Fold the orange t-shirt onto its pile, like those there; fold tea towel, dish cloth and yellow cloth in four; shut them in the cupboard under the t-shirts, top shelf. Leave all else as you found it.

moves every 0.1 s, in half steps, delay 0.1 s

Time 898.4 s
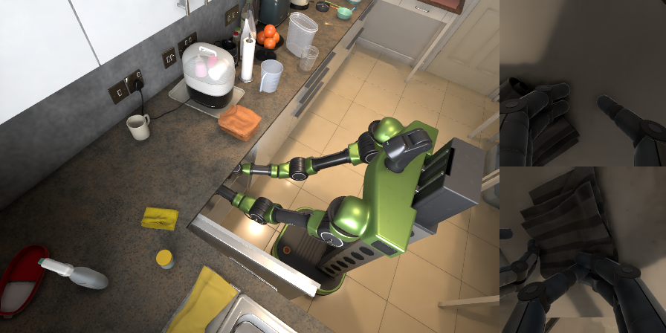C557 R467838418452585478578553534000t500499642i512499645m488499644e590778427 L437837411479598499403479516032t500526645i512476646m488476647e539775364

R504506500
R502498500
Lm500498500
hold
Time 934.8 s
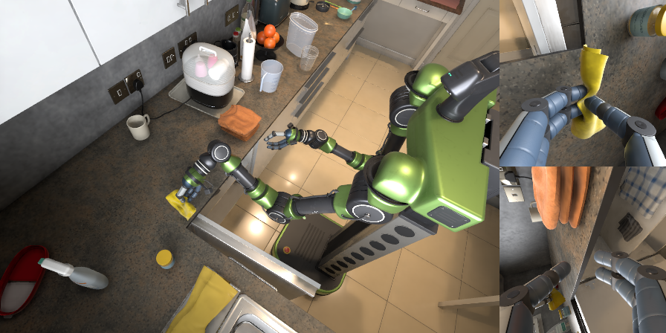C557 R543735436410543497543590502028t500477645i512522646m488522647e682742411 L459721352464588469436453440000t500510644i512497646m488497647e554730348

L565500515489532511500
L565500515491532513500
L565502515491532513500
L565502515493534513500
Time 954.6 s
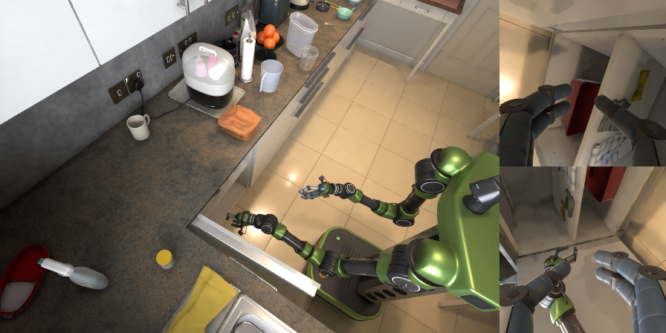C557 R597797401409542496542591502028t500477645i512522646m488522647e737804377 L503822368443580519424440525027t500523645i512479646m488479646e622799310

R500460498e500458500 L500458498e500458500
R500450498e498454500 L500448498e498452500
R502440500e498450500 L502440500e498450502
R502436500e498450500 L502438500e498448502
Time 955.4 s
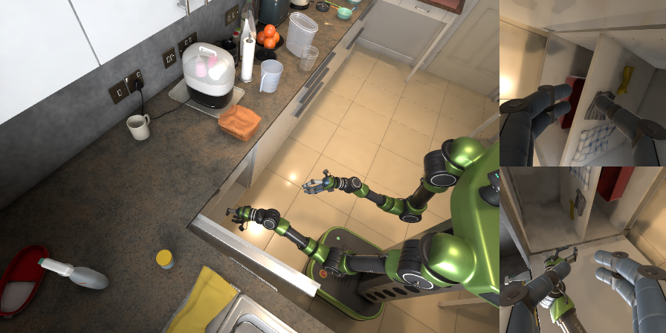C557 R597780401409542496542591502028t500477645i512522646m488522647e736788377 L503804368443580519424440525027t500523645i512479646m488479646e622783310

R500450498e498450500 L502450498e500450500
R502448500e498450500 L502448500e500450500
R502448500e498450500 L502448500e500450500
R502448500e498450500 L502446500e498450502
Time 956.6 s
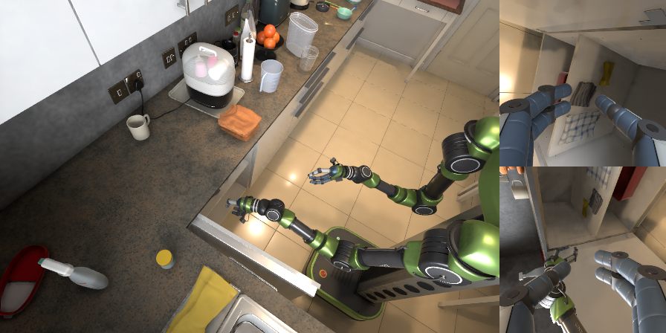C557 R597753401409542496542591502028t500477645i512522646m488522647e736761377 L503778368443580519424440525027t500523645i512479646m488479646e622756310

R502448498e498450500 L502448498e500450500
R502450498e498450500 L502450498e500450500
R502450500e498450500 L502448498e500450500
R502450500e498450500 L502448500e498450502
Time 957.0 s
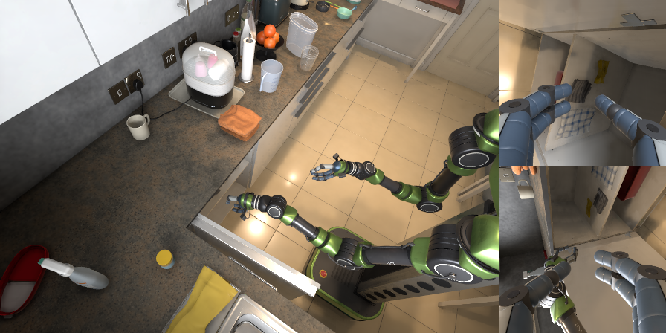C557 R597744401409542496542591502028t500477645i512522646m488522647e736752377 L503769368443580519424440525027t500523645i512479646m488479646e622747310

R502448500e498450500 L502448500e498448502
R502448498e498450500 L502448500e498448502
R502450498e498450500 L500450498e498448500
R500454498e500450500 L500454498e500450500
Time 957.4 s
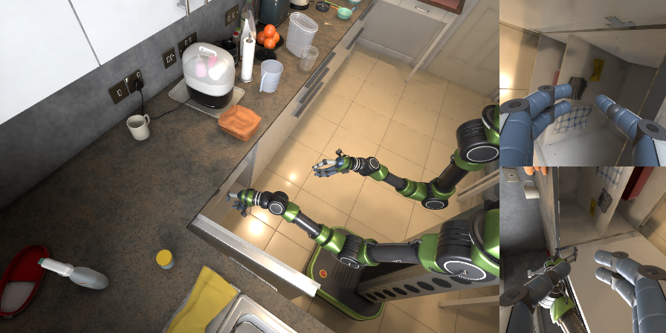C557 R597735401409542496542591502028t500477645i512522646m488522647e736743377 L503760368443580519424440525027t500523645i512479646m488479646e622738310

R500462500e500450500 L500462498e500450500
R502472500e500462500 L502472500e500462500
R502484500e500478500 L502482500e500478500
hold
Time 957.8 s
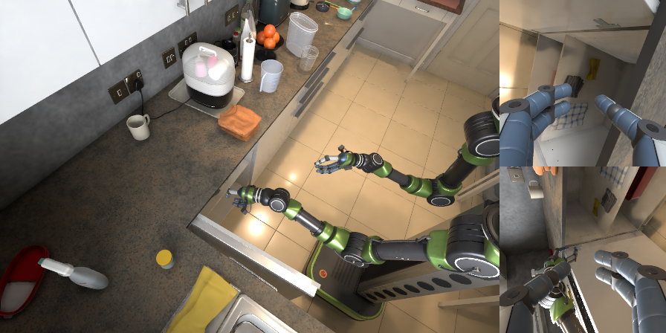C557 R597728401409542496542591502028t500477645i512522646m488522647e737734377 L502753368442580518424440525027t500523645i512479646m488479646e622730310

hold
hold
R502496504t500495500i500505500m500504500 L511492489500498500500t500505500i500495500m500495500
R503496510500502500500t500487500i500513500m500513500 L521484478500494500500t500513500i500486500m500487500
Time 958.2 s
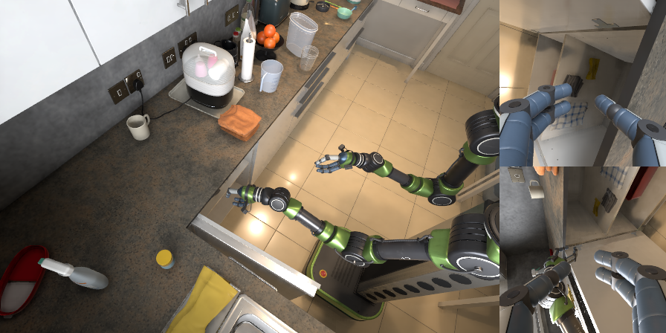C557 R597727401409542496542591502028t500477645i512522646m488522647e737733377 L503752368443580518424440525027t500523645i512479646m488478646e622729310

R504494519500506502500t500479500i500520501m500520500 L535476460498490500500t500520500i500479500m500479500
R505494525500508502500t500475500i500525500m500525500 L544468446498486498500t500525500i500474500m500474500
R505492531502508502500t500473500i500527500m500527500 L551464435496482498500t500527500i500473500m500473500
R505492531502508500500t500474500i500527500m500524500 L552462433498480498500t500527500i500476500m500476500
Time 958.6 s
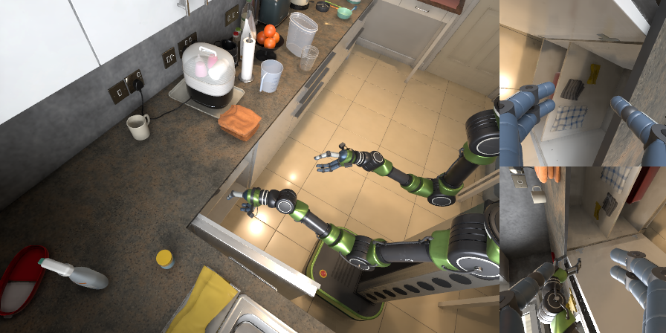C557 R598727405409542499542591500075t500453646i512545647m488545647e736734377 L509748360442580514422440520075t500547646i512455647m488455647e627731307

R504492533502508500500t500477500i500524500m500524500 L550464431498480498500t500521501i500477500m500477500
R506494533500508502500 L550466431498480498500
R506494533500508502500t500492499i500507499m500509499 L550468431498478496500t500508499i500491499m500491499
R506494533500510502500 L550470429500478496500
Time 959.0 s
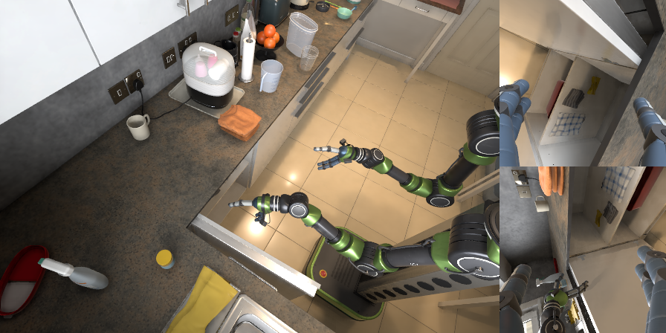C557 R598726411409541503541591499126t500426646i512573647m488573647e735734376 L518742348442581507420442511126t500572647i512428647m488428647e635734303

R508494533500510500500 L548470429500478496500
R508494533502510500500i500501500 L546472427500478498500i500499500m500499500
R510492533502508502500 L547476425500478496500
R508492533502508502500 L545480422500476496500
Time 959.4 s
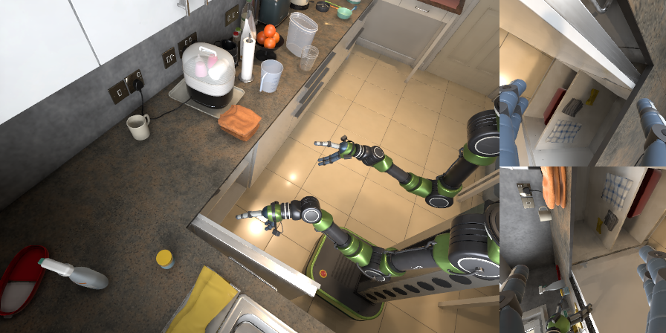C557 R599725417409541509540591497126t500425645i512574646m488574647e734734375 L526737335443582499418443500126t500575645i512426646m488426646e641735299

R510494533500508502500 L545482422500476496500
R510494533500510500500 L545486422500476496500
R512492536500510500500 L543490420500478496500
R512492536502510502500 L541494420500478496500
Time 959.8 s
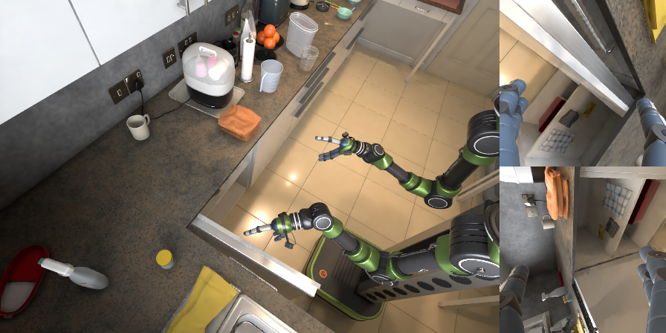C557 R601724423409540513540592495126t500425645i512574647m488574647e733734374 L534734321446584492417445487126t500575645i512426647m488426647e647736295

R512492534502510502500 L539496418500476496500
R512494534502510502500 L539496420500476496500
R514492534500510502500 L537498418500476496500
R514492536500508502500 L535498417500474496500
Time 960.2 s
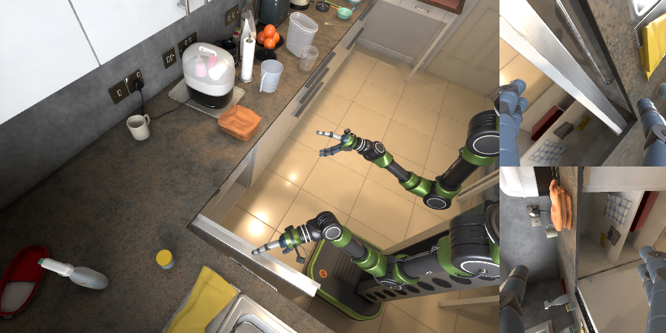C557 R603723429410539519538592494126t500425645i512574647m488574647e732734373 L541734307449585486419447476126t500575645i512426647m488426647e653737292

R514492536500508500500 L535498415500474496500
R514492536502510500500 L533496415500472496500
R514492534502510500500 L531498415500472496500
R516494534502510502500 L529498415500472496500
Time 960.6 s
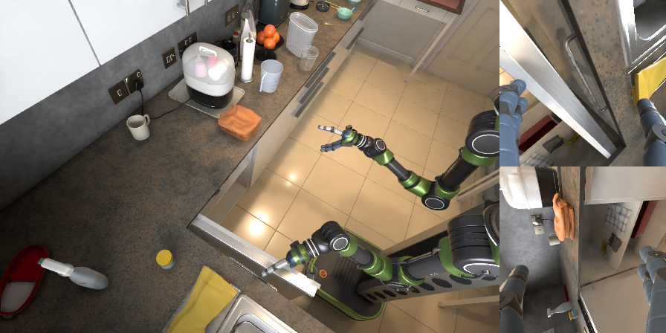C557 R605721436411538524537592492126t500425645i512574647m488574647e730734373 L547734291454586479422450462126t500575645i512426647m488426647e658737290

R516494534502510502500 L528498414500472496500
R518494534502510502500 L528498414500472498500
R518492534500510500500 L526498412500472498500
R517492532500508500500 L525498416500472500500
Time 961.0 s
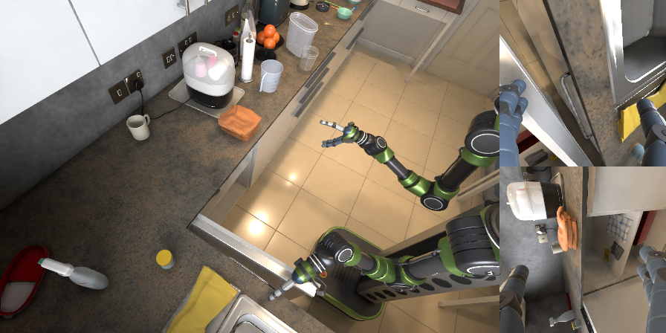C557 R607720442412537529536593490126t500425645i512574647m488574647e729734372 L552734276460587472429451449126t500575645i512426647m488426647e660737290

R515494528500508500500 L520498430500478500500
R512496519502506502500 L514498447498484500500
L507498469498490500500
hold
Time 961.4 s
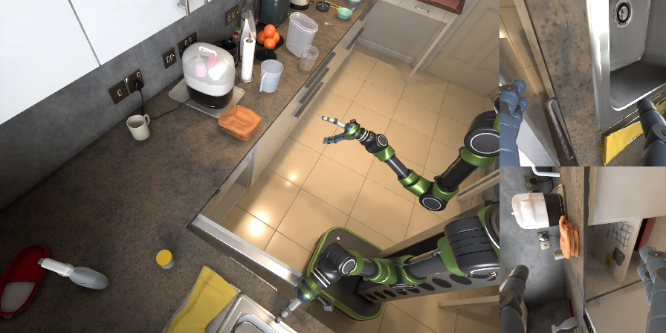C557 R610720447413537533535593489126t500425645i512574647m488574647e728735372 L555734264464588467436452440126t500575645i512426647m488426647e661737291

R502498500 L502498496
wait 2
L502504500
L502512498
L500524496
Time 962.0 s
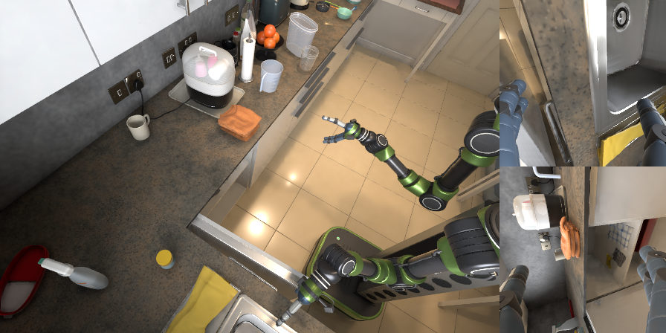C557 R610719448413536533535593489126t500425645i512574647m488574647e728735372 L555734263465587466437451440126t500575645i512426647m488426647e660737291

L500532496
L500540496
L498542496
L500540496
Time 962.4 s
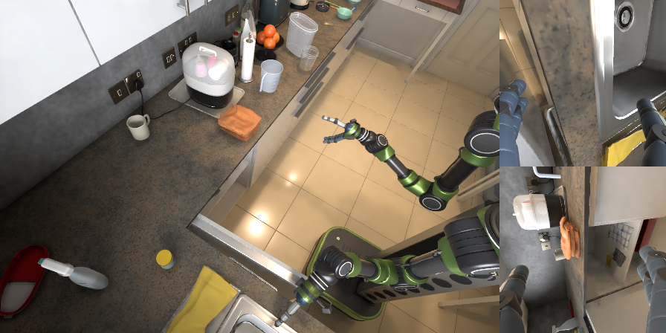C557 R610719448413536533535593489126t500425645i512574647m488574647e728735372 L555739263465587466437451440126t500575645i512426647m488426647e663736291

L500532496
L500522496
L502514498500502500500
L505508511500504500500
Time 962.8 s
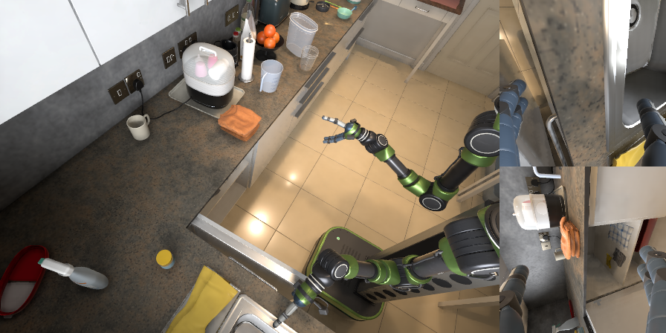C557 R610719448413536533535593489126t500425645i512574647m488574647e728735372 L554745262465587466437451440126t500575645i512426647m488426647e665736291

L511502525500506500500
L516500540500508500500
L519498550500510500500
L518498558502514500500
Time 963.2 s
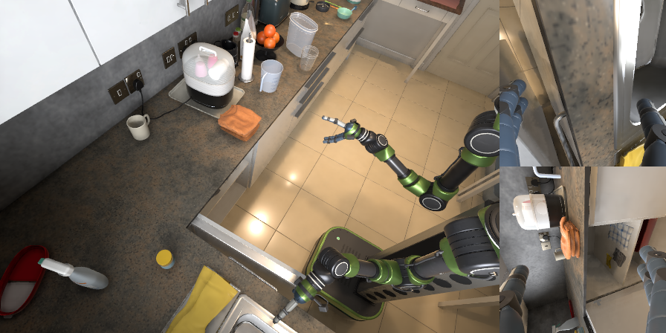C557 R610719447413536533535593489126t500425645i512574647m488574647e728735372 L556746266464587467435451442126t500575645i512426647m488427647e668736291

L517500562500516500500
L517498568500518500500m500498499
L518500574500518500500
L515500580502520500500m500499500
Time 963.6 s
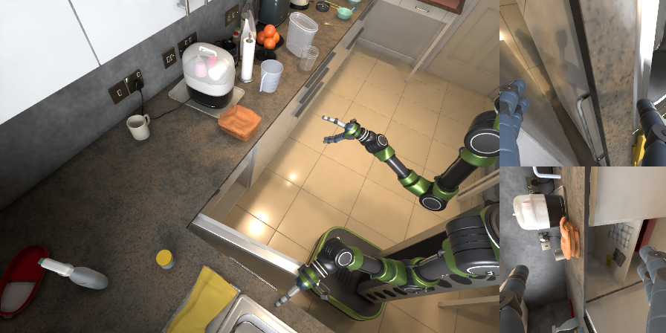C557 R610719448413536533535593489126t500425645i512574647m488574647e728735372 L558746277461587470430451448126t500575645i512426647m488427647e672735288

L515500584502520500500m500499500
L512498588500522500500
L512498590500522500500
L508498593502522500500
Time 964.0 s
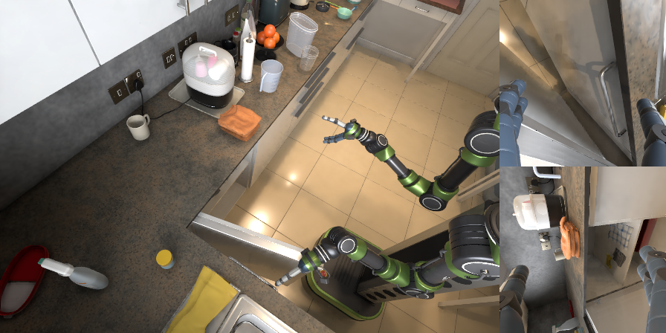C557 R610719448413536533535593489126t500425645i512574647m488574647e728735372 L561746292458587476424451457126t500575645i512426647m488426647e674735284

L506500595502522500500
L503500597502522502500
L501498597500524502500
L499498599500524500500
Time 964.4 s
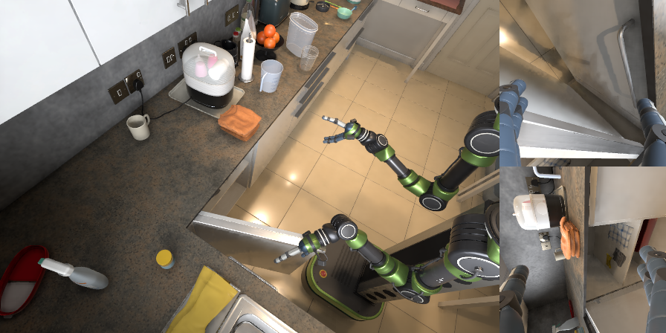C557 R610719448413536533535593489126t500425645i512574647m488574647e728735372 L562746309454587481419451468126t500575645i512426647m488426647e670735282

L497498598500522500500
L495498598502522500500
L491498598502522502500
L489498597502524502500
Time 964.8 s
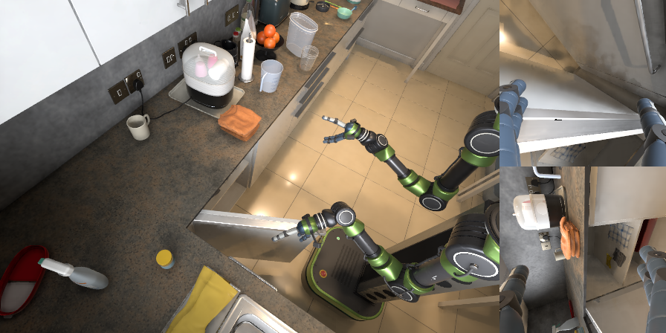C557 R610719448413536533535593489126t500425645i512574647m488574647e728735372 L561746327452587488416450480126t500575645i512426647m488426647e663736284

L487498597502524502500
L486498595502524500500
L482498595502524500500m500501500
L478498594500524502500
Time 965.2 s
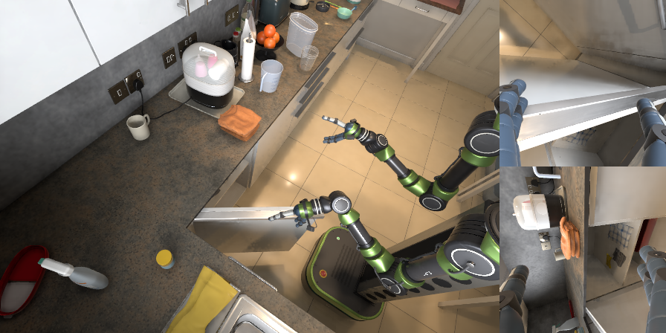C557 R610719448413536533535593489126t500425645i512574647m488574647e728735372 L558746344450586495414449492126t500575645i512426647m488426647e657737289

L476498592500524502500
L474496590502522502500
L472496587502522502500
L469496585502522504500
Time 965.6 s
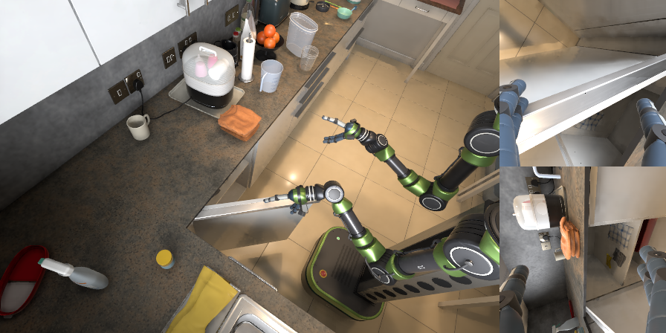C557 R610719448413536533535593489126t500425645i512574647m488574647e728735372 L554746361449586502414449504126t500575645i512426647m488426647e650736297

L465496581502522504500
L463496576503520506500
L464496570503518506500
L463496564503516506500
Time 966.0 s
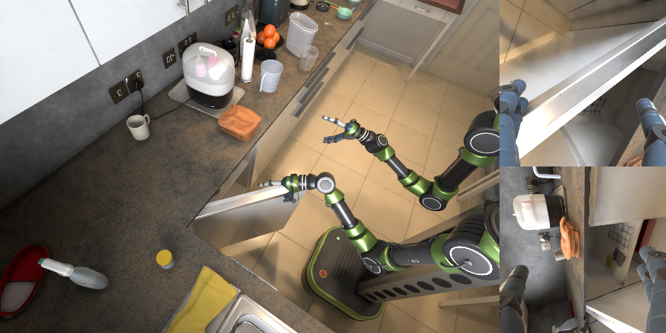C557 R610719448413536533535593489126t500425645i512574647m488574647e728735372 L547746376448585509417447515126t500575645i512426647m488426647e643735305

L463494560503514506500
L462496554503512506500
L464496550501510506500
L465496546501508506500
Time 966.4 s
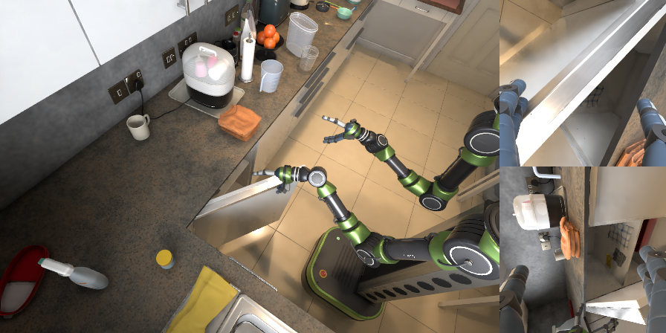C557 R610719448413536533535593489126t500425645i512574647m488574647e728735372 L540745388446583515420444522126t500575645i512426647m488426647e638733312

L465494544501508506500
L465496540504508504500
L468496537504508504500
L468496533504506504500
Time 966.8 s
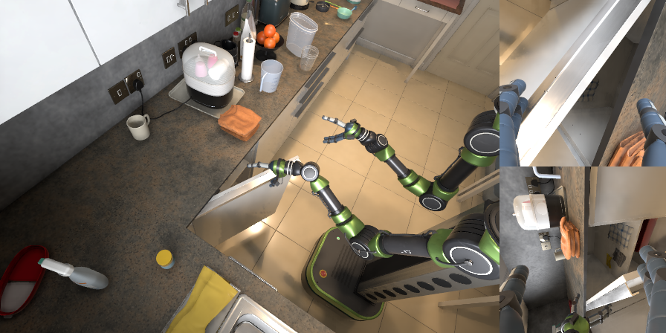C557 R610719448413536533535593489126t500425645i512574647m488574647e728735372 L534745396444581518423441525126t500575645i512426647m488426647e633730318

L472496531502506504500
L473496529502506504500
L475498527502506502500
L475496525502506502500
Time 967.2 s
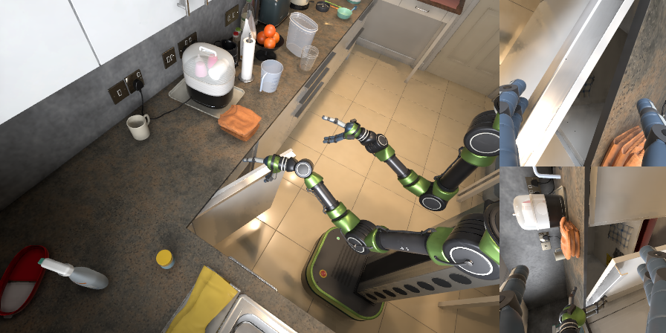C557 R610719448413536533535593489126t500425645i512574647m488574647e728735372 L528744403443579521426439527126t500575645i512426647m488426647e629728322

L477496524502504502500
L479496522502504502500
L482498520502504502500
L482498518
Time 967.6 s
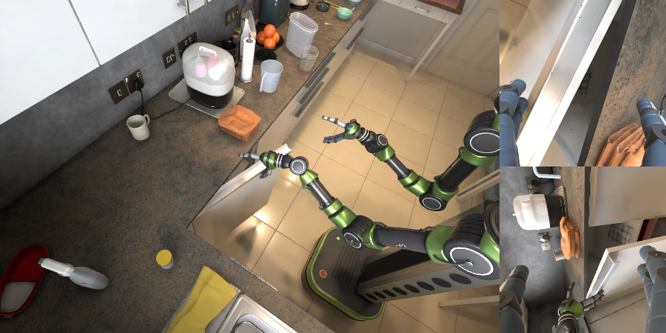C557 R610719448413536533535593489126t500425645i512574647m488574647e728735372 L524744407442578523427438529126t500575645i512426647m488426647e625725325

L484498516500502502500
L484496514500502502500
L487496513502504502500
L491500507
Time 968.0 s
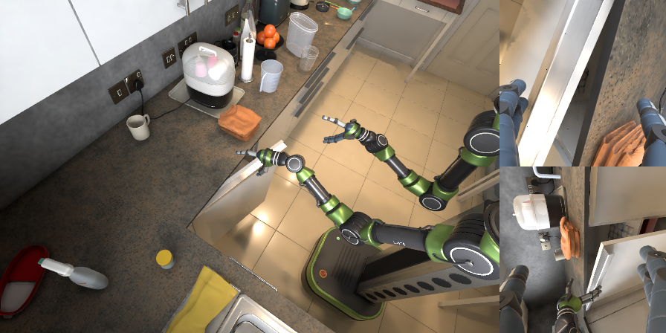C557 R610719448413536533535593489126t500425645i512574647m488574647e728735372 L520744411442578524429437530126t500575645i512426647m488426647e622723328

L496498504
hold
hold
hold
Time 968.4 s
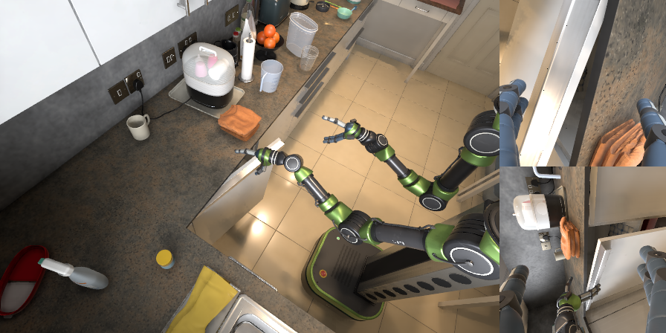C557 R610719448413536533535593489126t500425645i512574647m488574647e728735372 L519744412442577526429436531126t500575645i512426647m488426647e621722328

hold
L498498500
L494498503
L489498505500500502500
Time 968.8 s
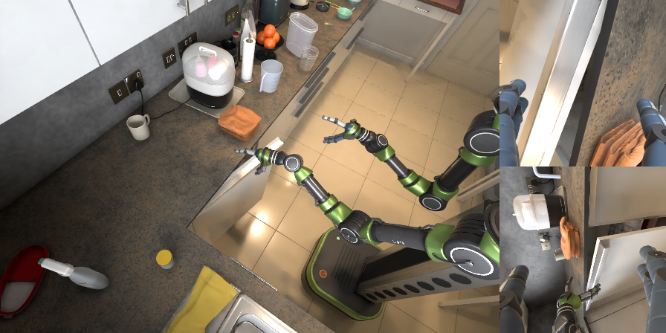C557 R610719448413536533535593489126t500425645i512574647m488574647e728735372 L519744412442577526429436531126t500575645i512426647m488426647e621722328

L489498507
L491498507
L491498507
L491498509
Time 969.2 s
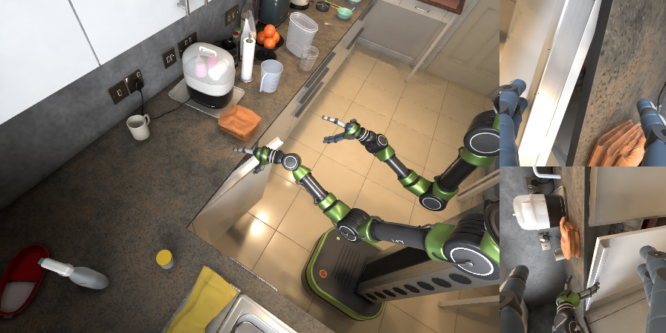C557 R610719448413536533535593489126t500425645i512574647m488574647e728735372 L517744414441577526430436531126t500575645i512426647m488425646e620721330

L491498509500502502500
L491498507
L491498507
L491498507502502500500
